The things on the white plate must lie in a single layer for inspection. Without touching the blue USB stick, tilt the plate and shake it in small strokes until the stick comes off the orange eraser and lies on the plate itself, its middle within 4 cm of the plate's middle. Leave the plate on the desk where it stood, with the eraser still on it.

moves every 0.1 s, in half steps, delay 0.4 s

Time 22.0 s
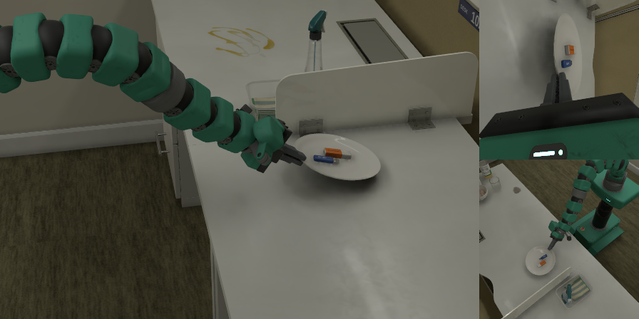C533 R532740617575558531555418518003e449657573

R498502499502500491500
R496512499504500484500
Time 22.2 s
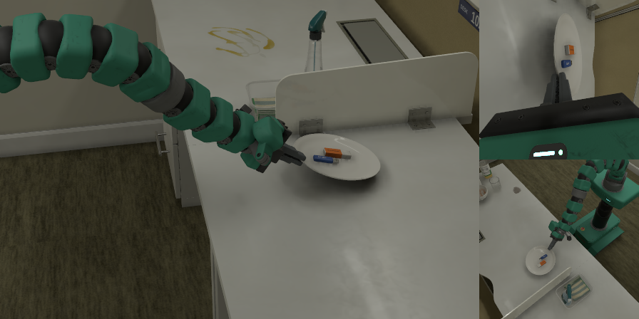C533 R532740618575558531555418518003e448657573

R494520500505500480500
R491526498504500478500
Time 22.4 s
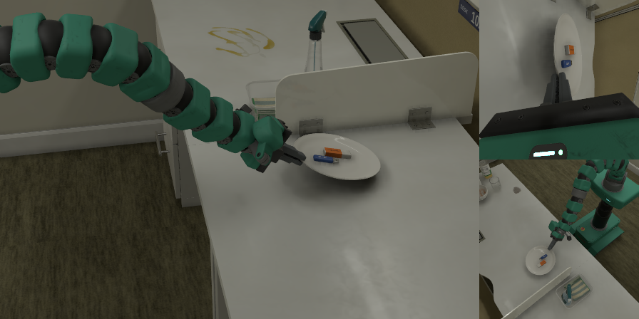C533 R532740617575558531555418518003e448657573

R491524498503500482500
R493522498501498489500
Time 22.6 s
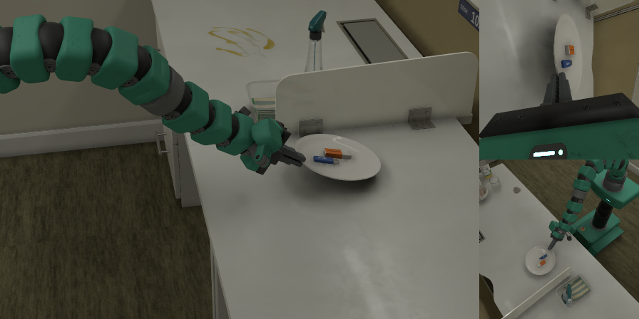C533 R531741617577555531552417517003e448659572

R494516500499498496500
R498506499501500502500
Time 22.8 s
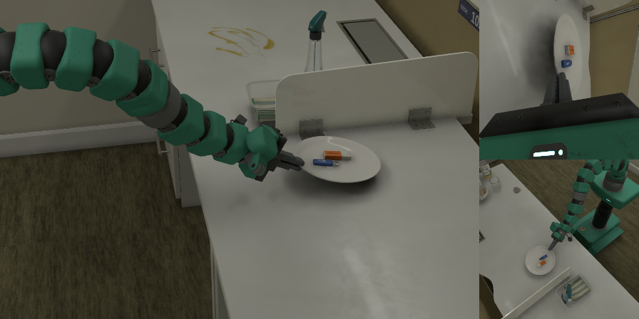C533 R531744617581549532546413516003e448664571

R498500501
R498502501499500498500
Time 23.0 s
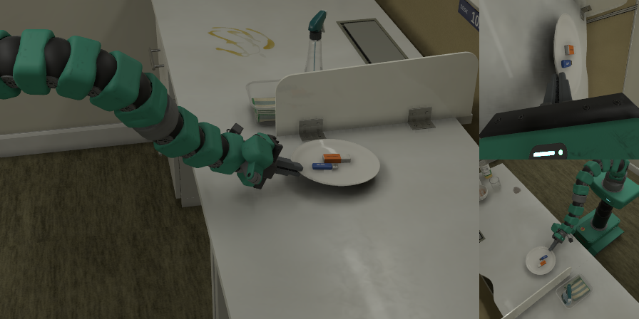C533 R530747617584544532541410515003e448670570

hold
hold
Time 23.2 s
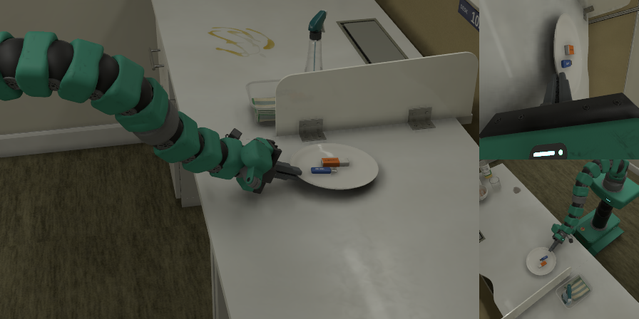C533 R530750617583545532542411516003e448672570

hold
R500496500500500500510
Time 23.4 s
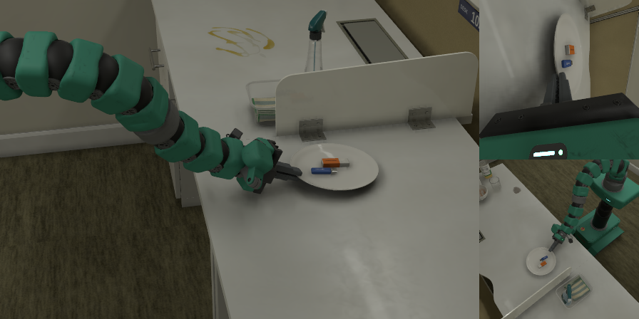C533 R530750617583545532542411516003e448672570

R500496500500500500508
hold
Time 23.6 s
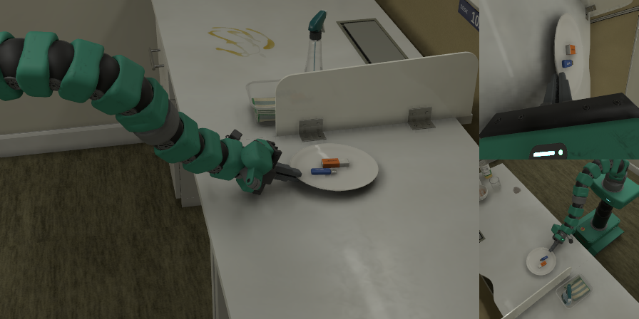C533 R530751617583545532542411516003e448672571

hold
R493494498500500500506
R481488493
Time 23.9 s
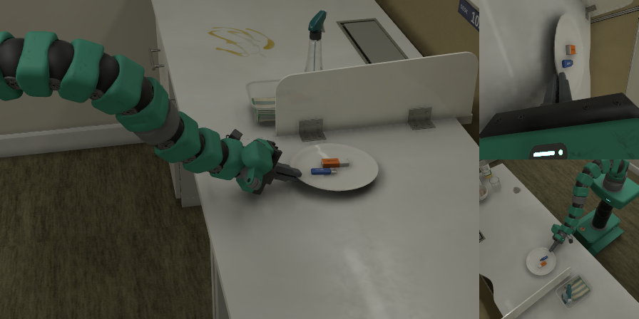C533 R530751617583546532543411516003e448672571

R472476489501500498511
R469464486
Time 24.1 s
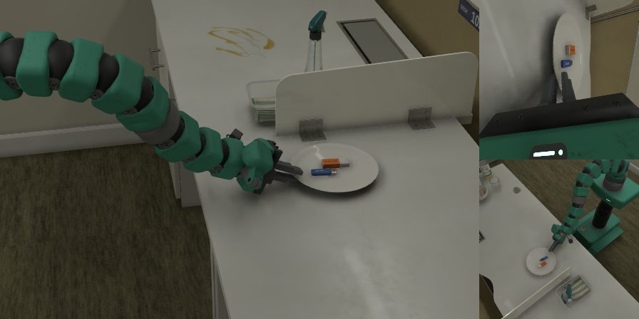C533 R530750617583546532543411517011e448672571

R470450488497500505508
R473432491494498516500
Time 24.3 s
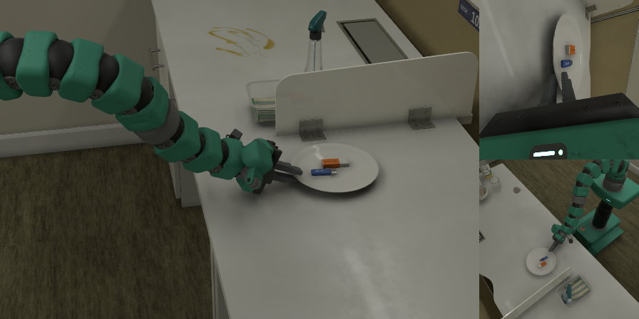C533 R530750617583546532543411517013e448672570

R481424491493498521508
R490430493491500521500e479402514
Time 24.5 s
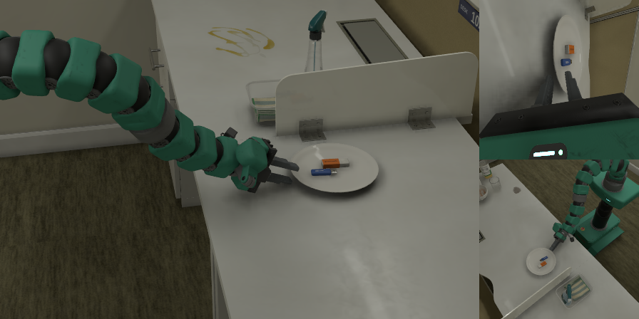C533 R526748616583545532542411516024e447670567

R493434496491500521505e477408529
R496442499493500521500e482420538
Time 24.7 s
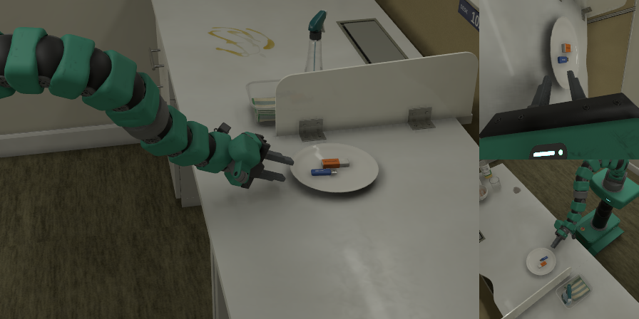C533 R523743614583546531543411517032e445664564

R498452501494500516500e483436544
R496464501497498511500e482452549
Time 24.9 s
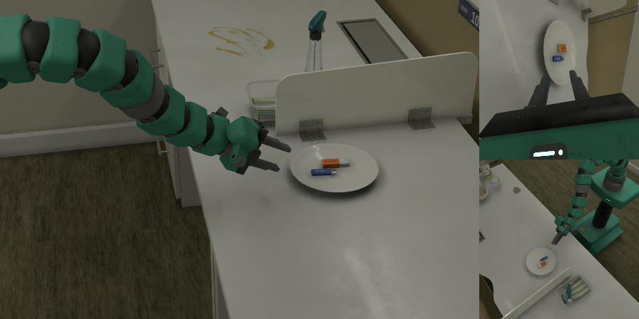C533 R521735613579553530550415519040e443653564

R496476499498498507500e485470535
R498492499499500504500e496490514
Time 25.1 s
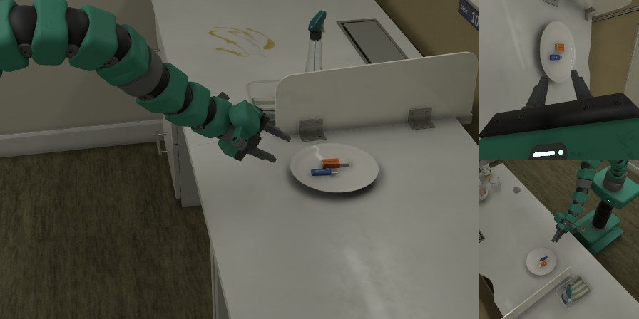C533 R520728613575560528556420522045e440643567

Re502500499
hold
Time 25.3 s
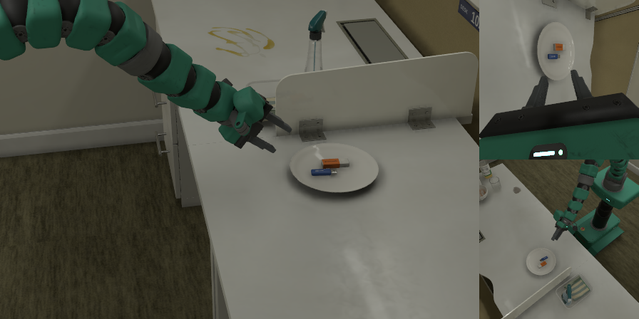C533 R520723613571566526561424524045e438636572

hold
hold
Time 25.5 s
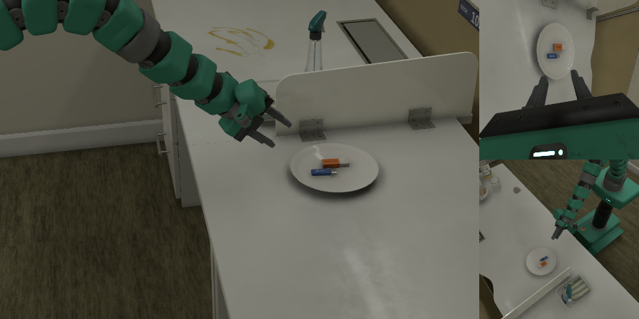C533 R519721613569568526563426525045e436632576

hold
hold
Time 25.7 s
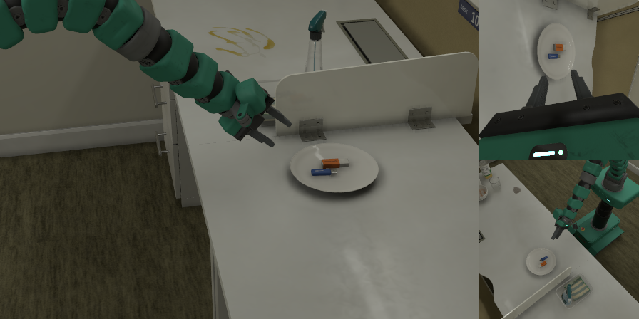C533 R519721613568568526564427524045e437632577

hold
hold
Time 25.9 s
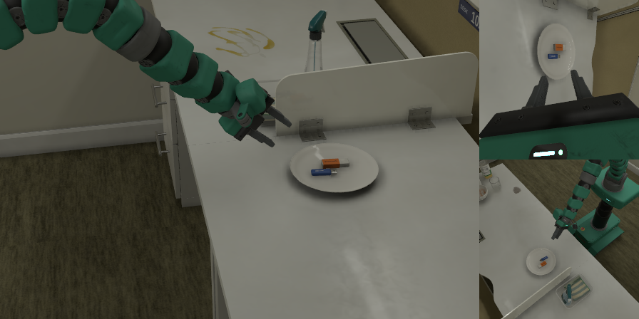C533 R519721613568568527564427524045e437632576

hold
hold
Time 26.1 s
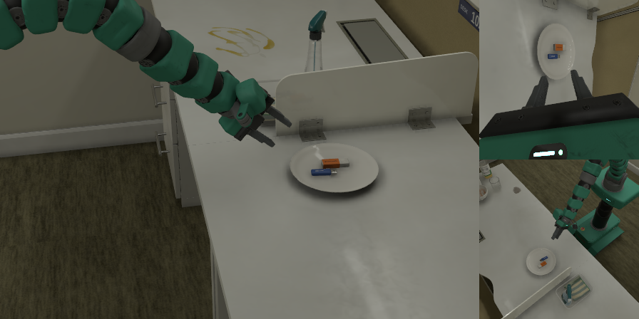C533 R519721613568568527564427524045e437632576

hold
hold
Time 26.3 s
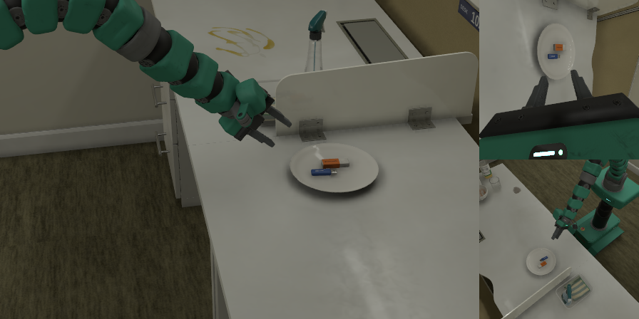C533 R519721613568568527564427524045e437632576

hold
hold
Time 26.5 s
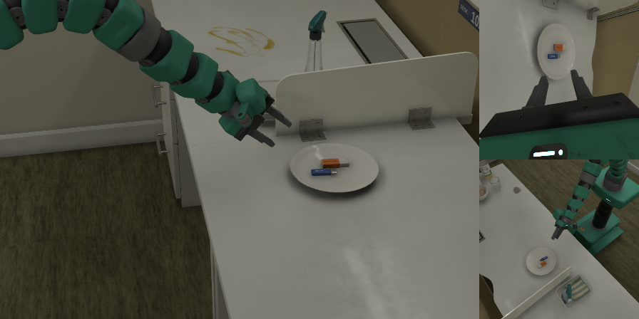C533 R519721613568568527564427524045e437632576

done
